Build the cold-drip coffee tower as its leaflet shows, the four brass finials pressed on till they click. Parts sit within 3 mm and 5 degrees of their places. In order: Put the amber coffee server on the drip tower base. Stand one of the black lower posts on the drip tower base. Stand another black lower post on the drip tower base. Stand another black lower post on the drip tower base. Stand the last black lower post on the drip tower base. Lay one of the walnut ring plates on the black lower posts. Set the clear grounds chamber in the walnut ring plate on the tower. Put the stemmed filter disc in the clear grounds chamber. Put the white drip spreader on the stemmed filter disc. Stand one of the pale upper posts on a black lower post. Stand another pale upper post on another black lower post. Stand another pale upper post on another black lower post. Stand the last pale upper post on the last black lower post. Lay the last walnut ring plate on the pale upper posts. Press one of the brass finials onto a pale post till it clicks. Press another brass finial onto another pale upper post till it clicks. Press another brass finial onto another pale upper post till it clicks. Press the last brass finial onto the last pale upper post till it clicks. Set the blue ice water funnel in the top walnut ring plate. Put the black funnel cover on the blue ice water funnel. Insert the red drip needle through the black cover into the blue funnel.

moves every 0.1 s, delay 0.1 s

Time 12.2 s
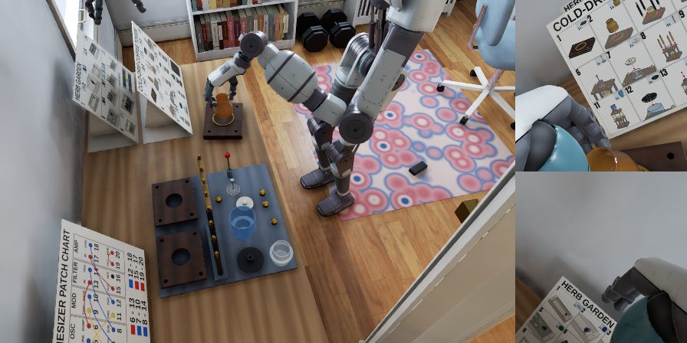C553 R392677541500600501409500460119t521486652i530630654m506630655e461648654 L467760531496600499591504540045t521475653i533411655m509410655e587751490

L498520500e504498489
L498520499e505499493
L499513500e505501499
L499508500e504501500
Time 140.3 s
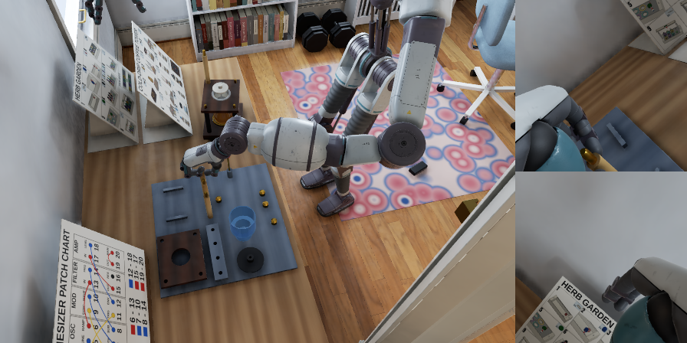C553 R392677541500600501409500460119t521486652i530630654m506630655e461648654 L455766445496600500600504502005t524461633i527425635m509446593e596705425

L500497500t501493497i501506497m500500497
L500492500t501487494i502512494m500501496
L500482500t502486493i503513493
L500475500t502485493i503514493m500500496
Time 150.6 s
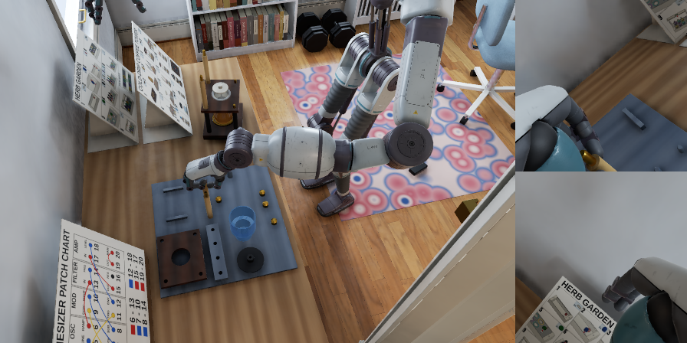C553 R392677541500600501409500460119t521486652i530630654m506630655e461648654 L458766432496600499600504501006t524462633i527426636m509446593e599704424

L500492500t502485493i503514492
L500482500m500500496
L500475500t502485494i502515493m500500496e501489493
L500475500m500500496e500488493
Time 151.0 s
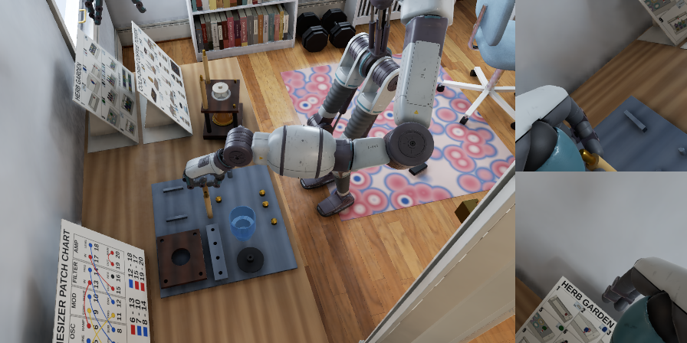C553 R392677541500600501409500460119t521486652i530630654m506630655e461648654 L458761432496600499600504501003t524460632i527427634m509446588e600702422

L501482500m500500496
L500490500i503515492m500500496
L500496500
Lm500500497
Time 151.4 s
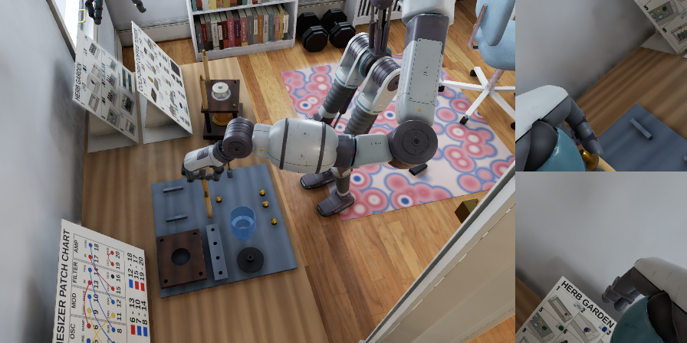C553 R392677541500600501409500460119t521486652i530630654m506630655e461648654 L458755432496600499600504501003t524460632i527428635m509446582e600700421

hold
Lm500499498
L501494504
L502485511m500498498
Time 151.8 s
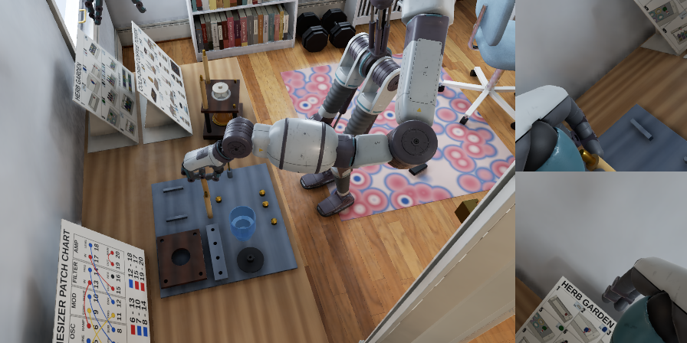C553 R392677541500600501409500460119t521486652i530630654m506630655e461648654 L458755432496600499600504501003t524460632i527428635m509445580e600699421

L503474521
L505465530500501500500
L507461537500502500500
L507460540
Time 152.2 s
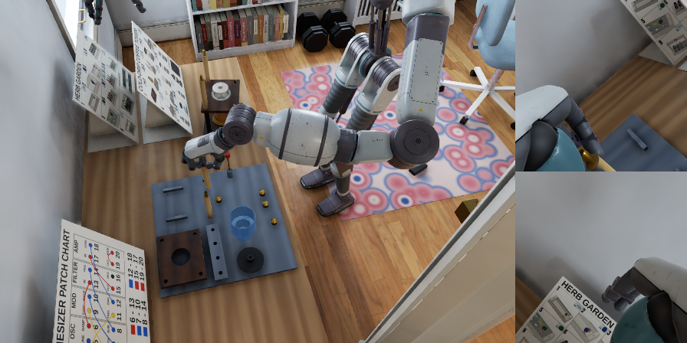C553 R392677541500600501409500460119t521486652i530630654m506630655e461648654 L459743441496600499600504500004t524460632i527428635m509444578e600697420

L508463543500502500500
L508466545
L508469547501502500500
L508471548501502500500
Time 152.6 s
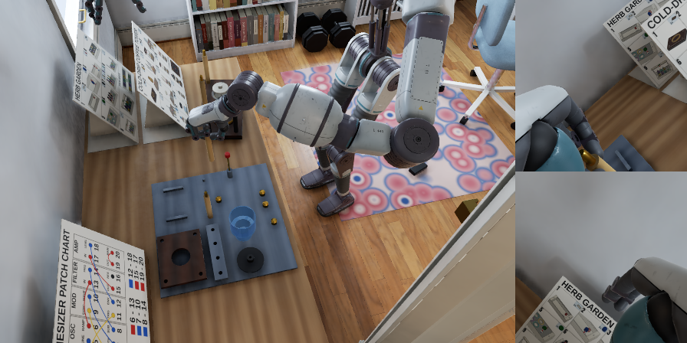C553 R392677541500600501409500460119t521486652i530630654m506630655e461648654 L463729459495600499600505498004t524460632i527428635m509444578e597696420

L508473550e482499503
L509477551500502499500
L509480552500503499500
L508482553
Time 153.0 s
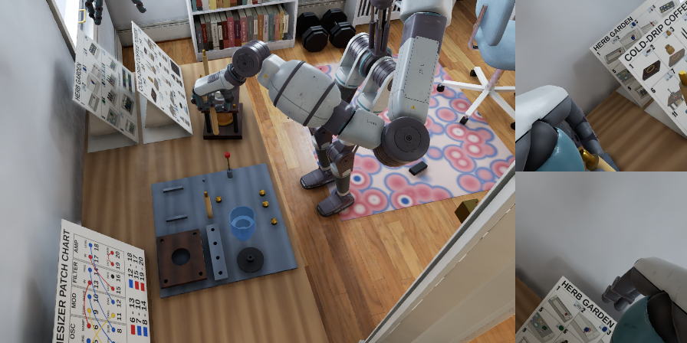C553 R392678541500600501409501460119t521486652i530630654m506630655e461648654 L466719479495600499600505496004t524460632i527428635m509444578e590697422

L509485553500502500500
L509488554500502500500
L509490555500503500500
L509492556
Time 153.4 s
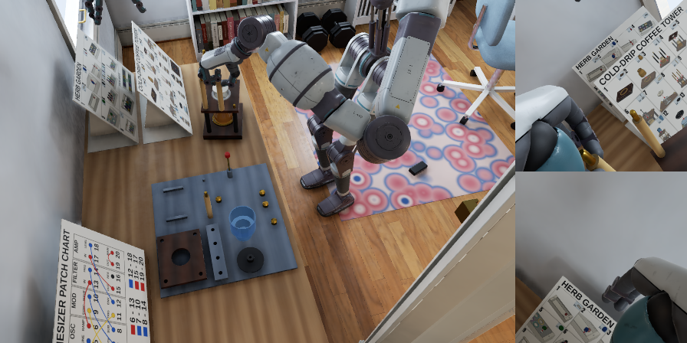C553 R392677541500600501409500460119t521486652i530630654m506630655e461648654 L470713500494600500600506493004t524460632i527428635m509444578e579700428

L509497556500502500500e469510521
L509499556501502500500e470510523
L509503555501503500500e471512525
L510506555500503500500
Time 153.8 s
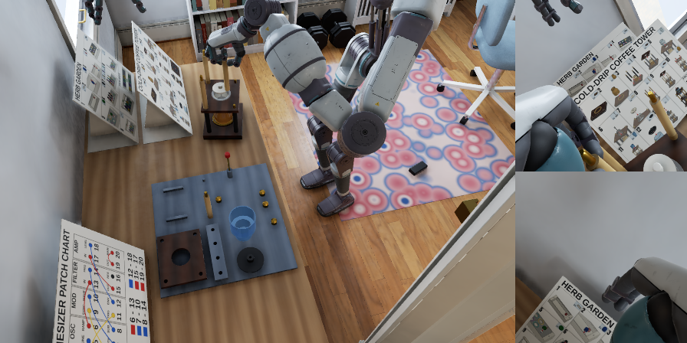C553 R392677541500600501409500460119t521486652i530630654m506630655e461648654 L474711523494600501599506490004t524460632i527428635m509444578e567705437

L509511551
L507512544500502500500
L505513533
L505512523
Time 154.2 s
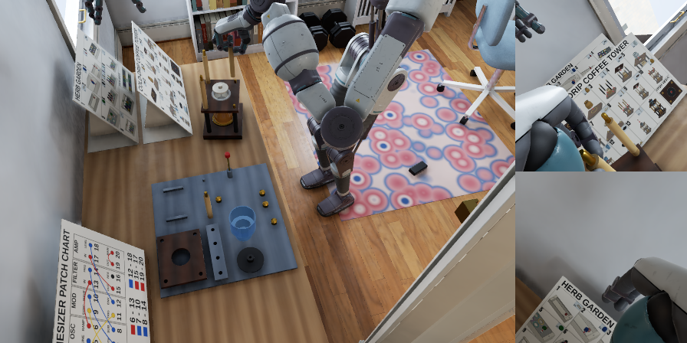C553 R392677541500600501409500460119t521486652i530630654m506630655e461648654 L477715542494600500599506487004t524460632i527428635m509444578e558711448

L503508513
hold
hold
hold
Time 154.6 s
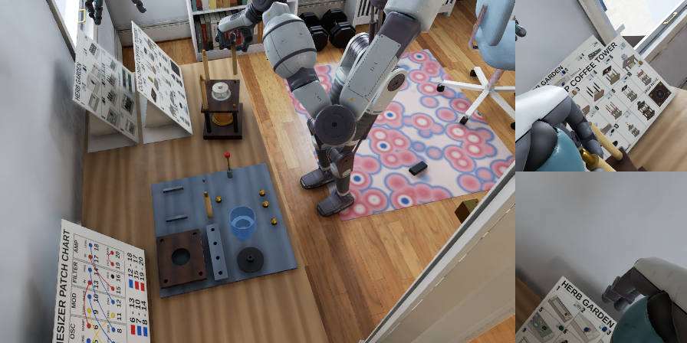C553 R392677541500600501409500460119t521486652i530630654m506630655e461648654 L478718547494600500599506486004t524460632i527428635m509444578e558713450

hold
L500511500500500501500
L500520500
L500521500
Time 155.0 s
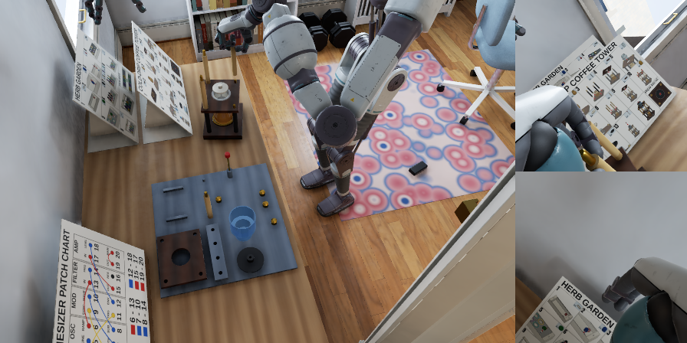C553 R392678541500600501409500460119t521486652i530630654m506630655e461648654 L478722547493600500599507486004t524460632i527428635m509444578e560715450

L500512500
L500509500
L500509500
L500506500
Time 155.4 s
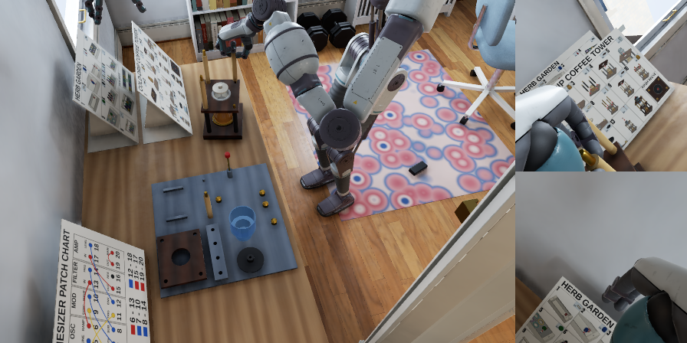C553 R392677541500600501409500460119t521486652i530630654m506630655e461648654 L478727547493600500599507486004t524460632i527428635m509444578e563717450

L500502500e501498498
Le500497498
hold
hold
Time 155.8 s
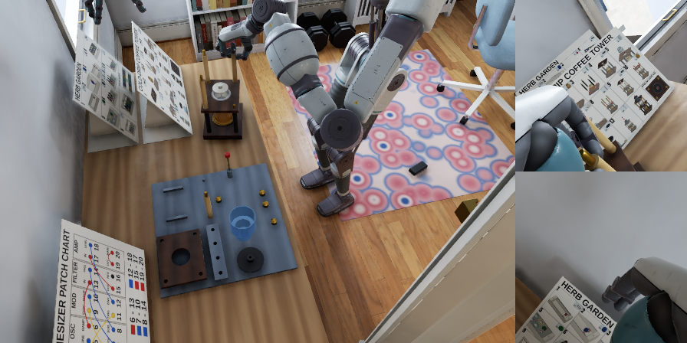C553 R392677541500600501409500460119t521486652i530630654m506630655e461648654 L478727547493600500599507486004t524460632i527428635m509444578e563716449

hold
hold
L500503500
L500506500t503488495i502511494
Lt501496498i501504498
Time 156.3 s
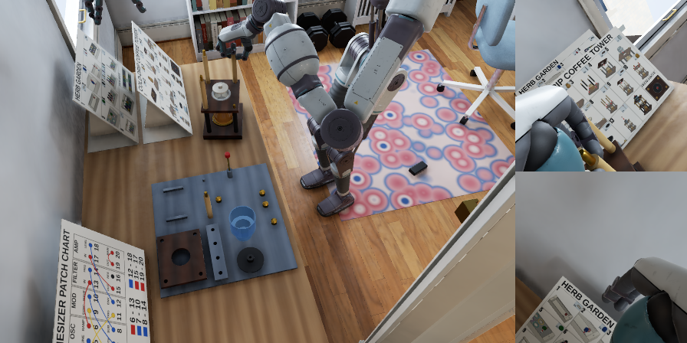C553 R392677541500600501409500460119t521486652i530630654m506630655e461648654 L478728547493600501599507486004t524460632i527428635m509444578e563716449

L500502500t500501500i500499500
hold
Lt500501500i500499500
Lt500501500
Lt500503500i500497500
Lt500507501i499492500m500501504
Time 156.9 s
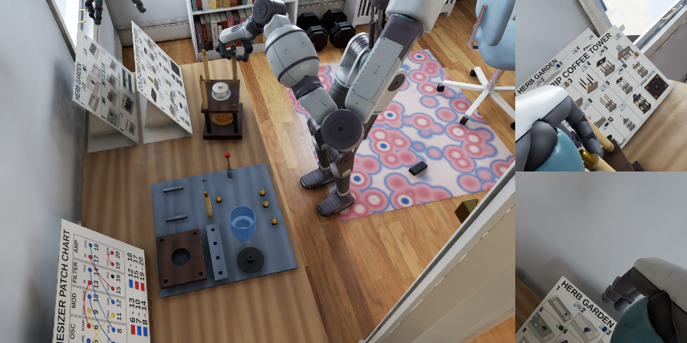C553 R392677541500600501409500460119t521486652i530630654m506630655e461648654 L478729547493600501599507486007t524462633i527426636m509444578e564717449

Li499492499m500502509
Lt500502501i499495500m500502509
Lt501498500m500501509
Lm500500506
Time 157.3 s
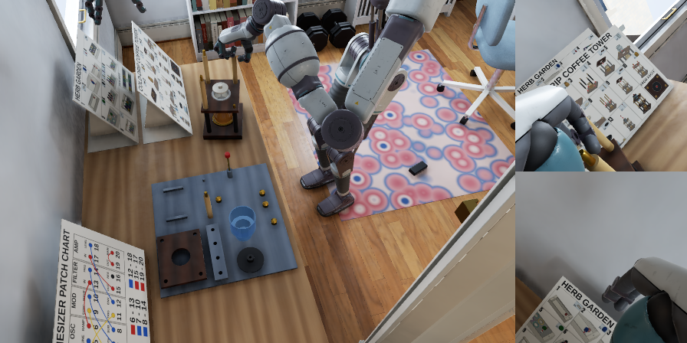C553 R392677541500600501409500460119t521486652i530630654m506630655e461648654 L478729547493600500599507486015t524468634i526418635m509446587e564717449

Li500501500
Lt500499500m500499502
L500499500
hold
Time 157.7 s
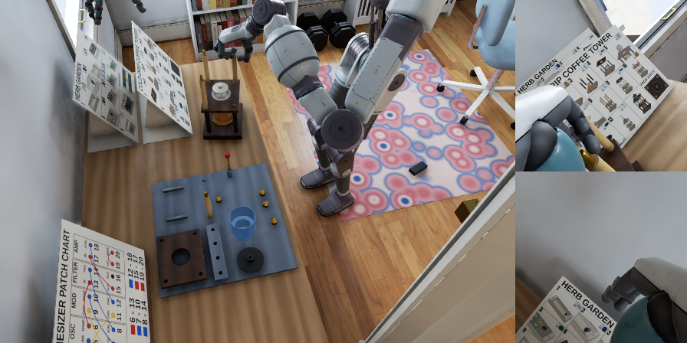C553 R392677541500600501409500460119t521486652i530630654m506630655e461648654 L478729547493600500599507486013t524466633i526418635m509446592e564717449

hold
hold
L500488500
L500473500t500501500i500499500
L500458499
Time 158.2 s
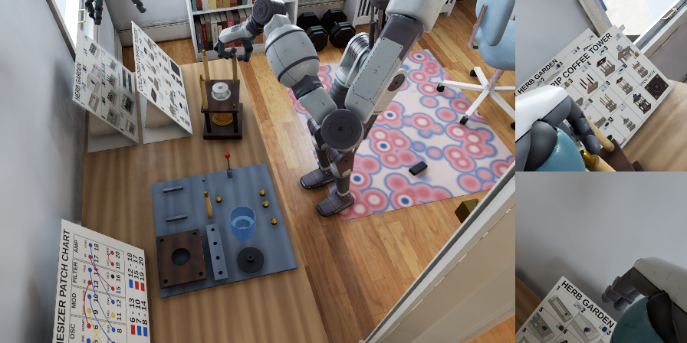C553 R392677541500600501409500460119t521486652i530630654m506630655e461648654 L478726547493600501599507486013t524465633i526419635m509445592e561715450

L500454498e476479499
L499463493
L498477484500499499500
L496489467500498499500
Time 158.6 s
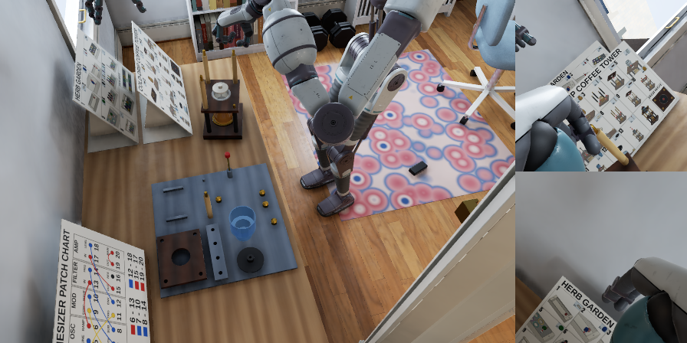C553 R392677541500600501409500460119t521486652i530630654m506630655e461648654 L478710545493600501599507486015t524466633i526418635m509445592e555708448

L494494452500497500500
L493500442500496500500
L493506440500496499500
L492511441500496499500e539490471
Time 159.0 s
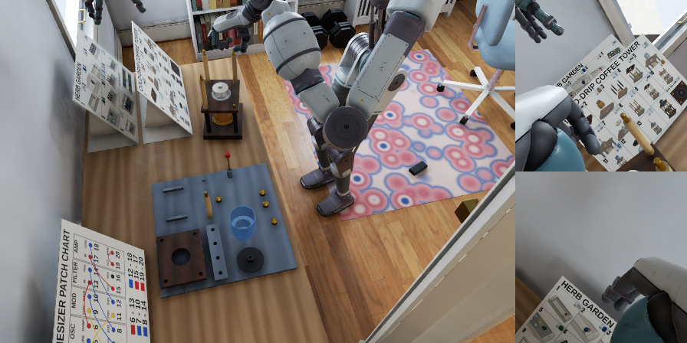C553 R392677541500600501409500460119t521486652i530630654m506630655e461648654 L476709526494600500599506491015t524466633i526418635m509445592e567705437

L491512442500496500500e539490473
L492514442500495500500e538491477
L493517442500496500500e537493480
L493517442500496500500
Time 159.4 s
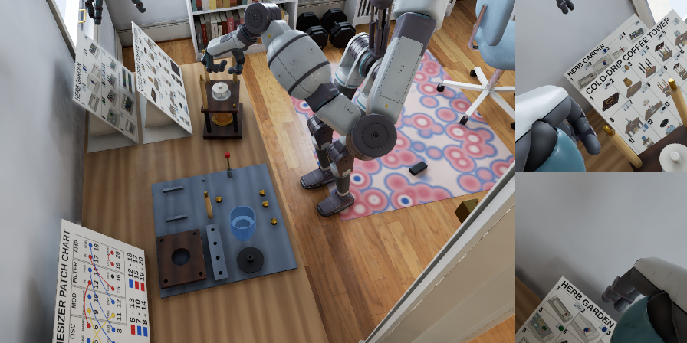C553 R392678541500600501409500460119t521486652i530630654m506630655e461648654 L472714503495600500600505497015t524466633i526418635m509445592e582701427

L493519443500496500500
L492520444500496500500
L492521444500496500500
L492522444500496500500
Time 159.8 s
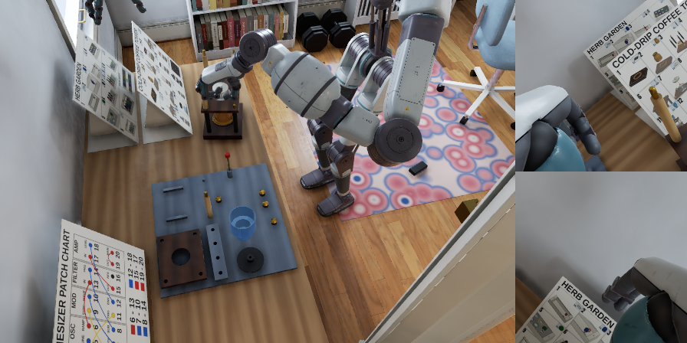C553 R392677541500600501409500460119t521486652i530630654m506630655e461648654 L469722480495600500600505502015t524466633i526418635m509445592e594699422

L493522444500496500500
L493524445500496500500
L493525446500496500500e515495495
L492526446499496501500e512495496
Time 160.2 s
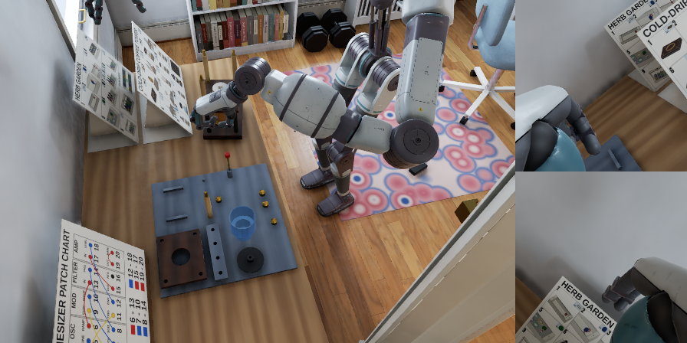C553 R392677541500600501409500460119t521486652i530630654m506630655e461648654 L466731457496600500600504507015t524466633i526418635m509445592e601697419

L492526446499496501500
L493529448500496500500
L493529449500496500500
L494527454500497500500
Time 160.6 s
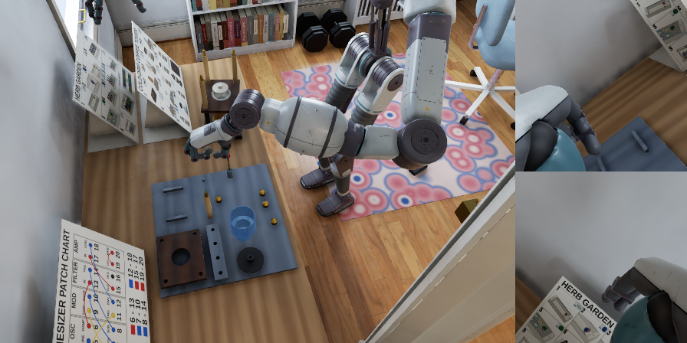C553 R392677541500600501409500460119t521486652i530630654m506630655e461648654 L463742436497600500599503512015t524466633i526418635m509445592e603697419

L495524462499497501500
L496519473
L497514483
L498506491500499500500
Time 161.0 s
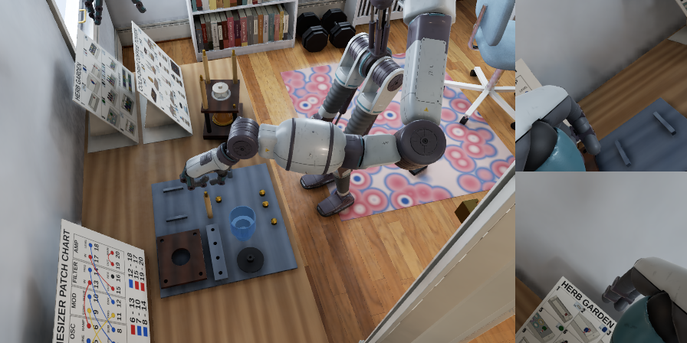C553 R392677541500600501409500460119t521486652i530630654m506630655e461648654 L461751421496600500599504515015t524466633i526418635m509445592e603698419

hold
hold
hold
L500509501499500500500
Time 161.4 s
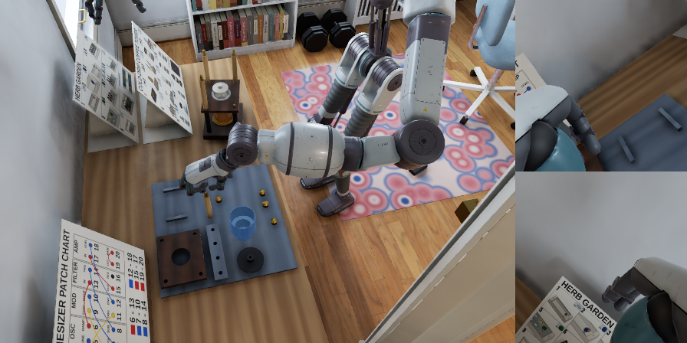C553 R392677541500600501409500460119t521486652i530630654m506630655e461648654 L460752420496600500599504516015t524466633i526418635m509445592e603698419

L501518501
L501524501
L500522499
L500520499
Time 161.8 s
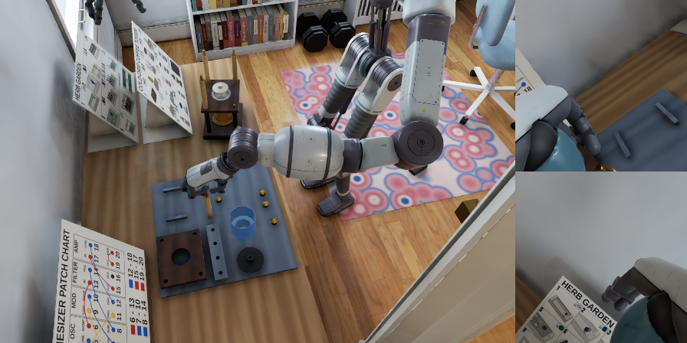C553 R392678541500600501409500460119t521486652i530630654m506630655e461648654 L461759420496600499599504516015t524466633i526418635m509445592e603701421

L500518500t500498500i500502500
L500513500t500495500i501505500
L500508501
L500504500i501505500
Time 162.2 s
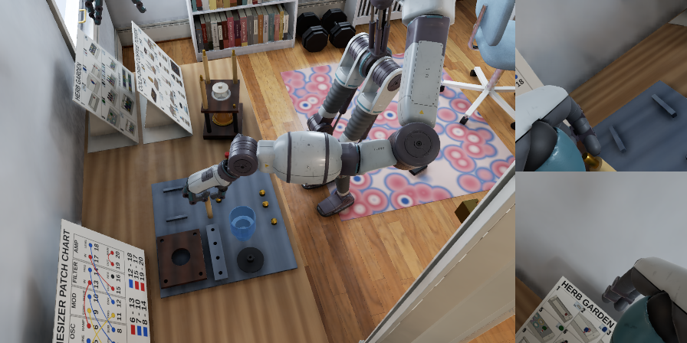C553 R392677541500600501409500460119t521486652i530630654m506630655e461648654 L461765420496600499599504516010t524463633i526421635m509445592e603703422

Li500505500
Lt500499500i500505500
Lt500498500i501505500
Lt500499498i500502498
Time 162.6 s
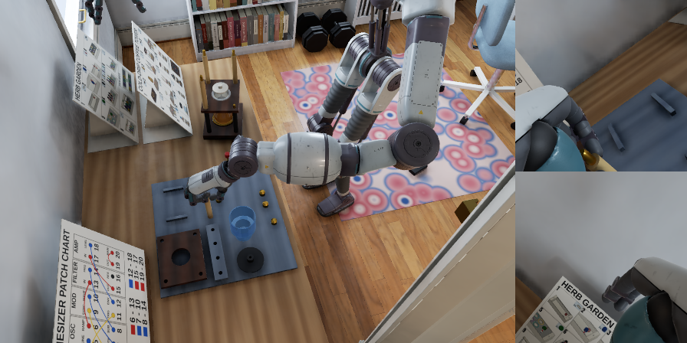C553 R392677541500600501409500460119t521486652i530630654m506630655e461648654 L461766420496600499599504516006t524462634i527426636m509445592e603703423

Lt501492496i502507496m500500497
L500497500t501486493i502512492m500501496
L500492500t502485494i503513493
L500482500t502484494i503515493m500500496e501491494
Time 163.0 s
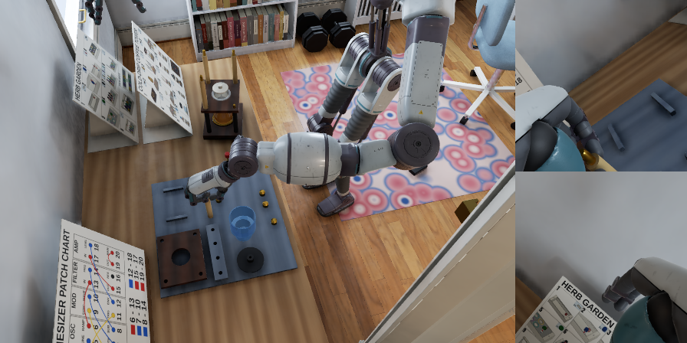C553 R392677541500600501409500460119t521486652i530630654m506630655e461648654 L461765420496600499599504516003t524460632i527427634m509446589e603703422

L500475500m500500496
L500474500m500500496
L500480500t502485493i500515491m500500496
L501490500
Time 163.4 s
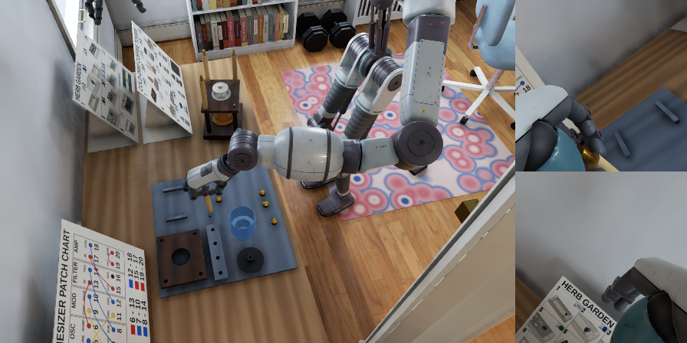C553 R392677541500600501409500460119t521486652i530630654m506630655e461648654 L461756420496600499599504516002t524459633i531428635m509446585e603699420

L500496500t503485493m500500496
hold
Lm500499497
hold
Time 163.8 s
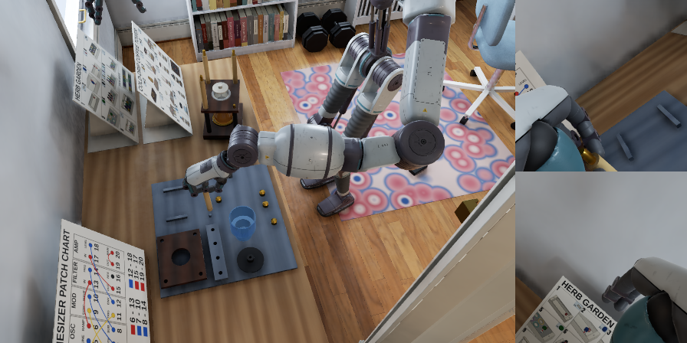C553 R392677541500600501409500460119t521486652i530630654m506630655e461648654 L461755420496600499599504516002t524459633i529427635m509446580e603699420

L501496505
L503488513
L505478523
L506469533
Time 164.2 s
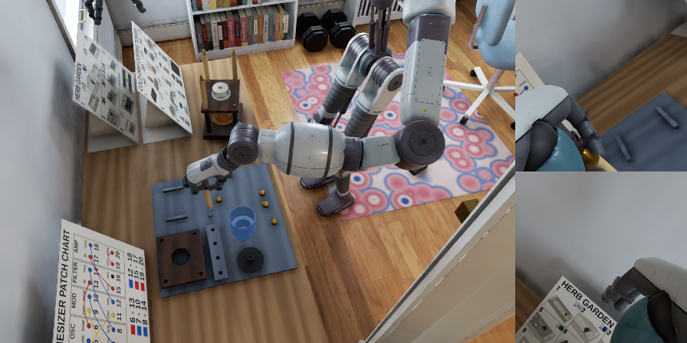C553 R392677541500600501409500460119t521486652i530630654m506630655e461648654 L461752423496600499599504516003t524459633i528427635m509445579e604698419

L508465540
L508464543500500500500
L509466544
L508468544500500500500
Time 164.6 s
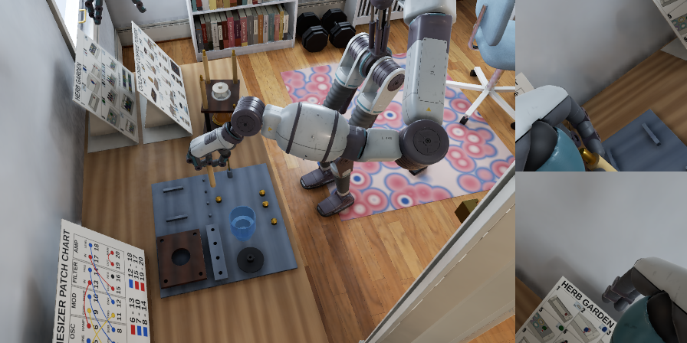C553 R392677541500600501409500460119t521486652i530630654m506630655e461648654 L464738439495600499599505516003t524459633i528427635m509445579e604697418

L509470545e492496499
L509471547
L509473548500501500500
L509476550
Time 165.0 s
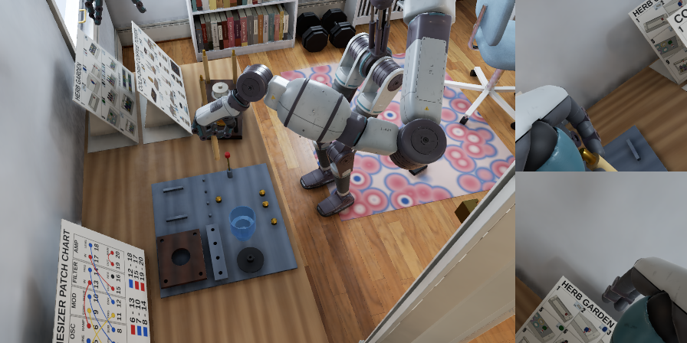C553 R392677541500600501409500460119t521486652i530630654m506630655e461648654 L468726457495600498598505517003t524459633i528427635m509445579e601696419

L510479551500500500500
L510482552
L509485552
L509489553t504485493m500499499
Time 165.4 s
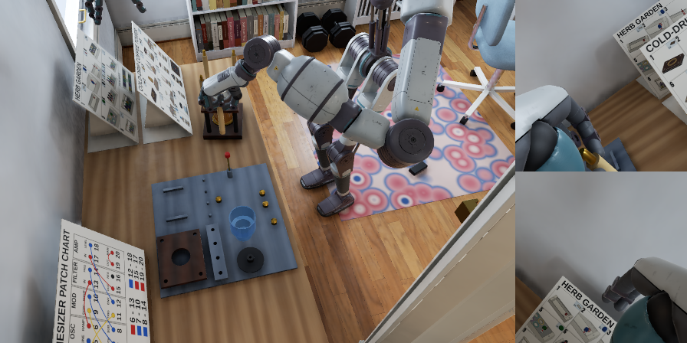C553 R392677541500600501409500460119t521486652i530630654m506630655e461648654 L472717478494600498598506516003t524459633i528427635m509445579e593699422

L510494554500501500500
L510499555e473513517
L510503551500500500500
L508506544
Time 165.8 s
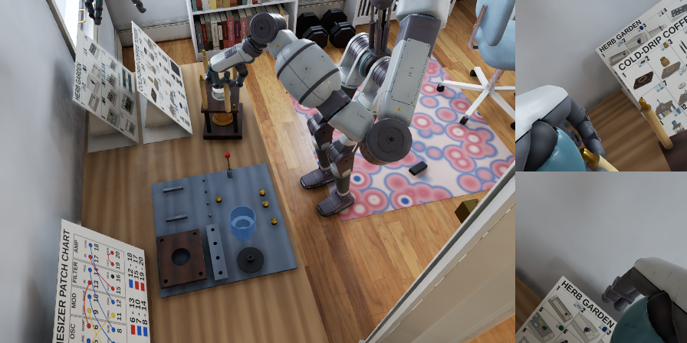C553 R392677541500600501409501460119t521486652i530630654m506630655e461648654 L476715499493600498599507516003t526459633i528428635m509444578e582705429

L507509534
L505508524
L503505514
hold
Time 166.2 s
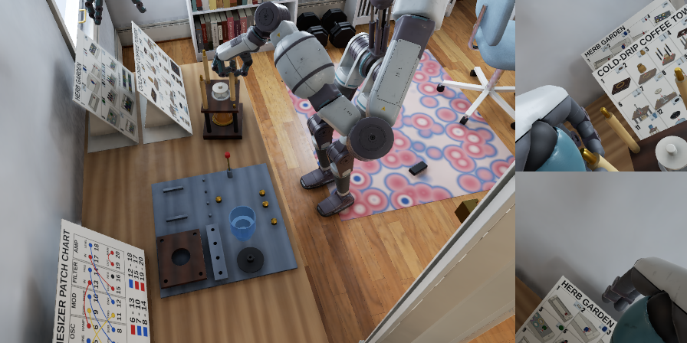C553 R392677541500600501409500460119t521486652i530630654m506630655e461648654 L479718512493600498598507516003t526459633i528428635m509444578e577710435

L500501501
hold
hold
L500510499499500500500
L499518499
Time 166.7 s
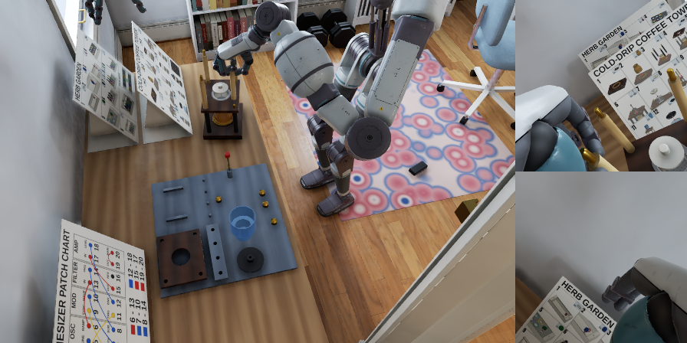C553 R392677541500600501409500460119t521486652i530630654m506630655e461648654 L479719513493600498598507516003t526459633i528428635m509444578e577710435

L500519499
L500512499
L500509500
L500509500
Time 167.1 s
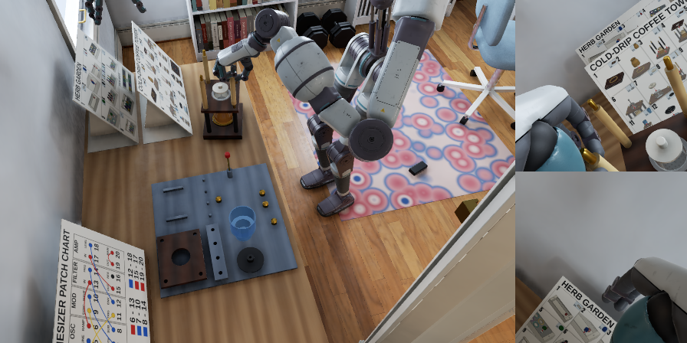C553 R392677541500600501409500460119t521486652i530630654m506630655e461648654 L479725512494600497598507516003t526459633i528428635m509444578e580712436

L500506501
L500503500
hold
hold
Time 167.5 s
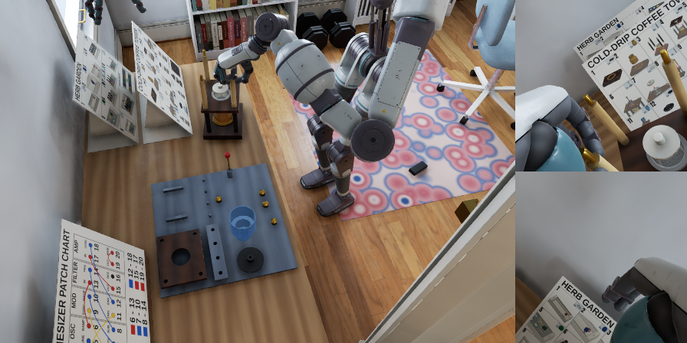C553 R392677541500600501409500460119t521486652i530630654m506630655e461648654 L479727512494600497598507516003t526459633i528428635m509444578e581713436

L500503500
L500505500t502489495i501512494
L500505500t501496498i500504498
Lt500501500i501500500
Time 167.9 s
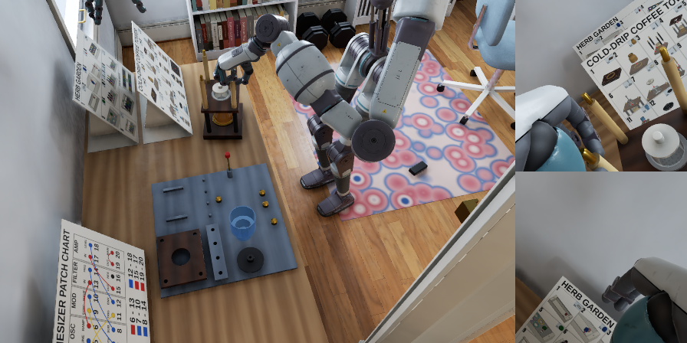C553 R392677541500600501409500460119t521486652i530630654m506630655e461648654 L479729512494600497598507516004t526460633i528428635m509444578e582713436

Li501499500
Lt500501500i500499500
hold
Lt500503500i499497500
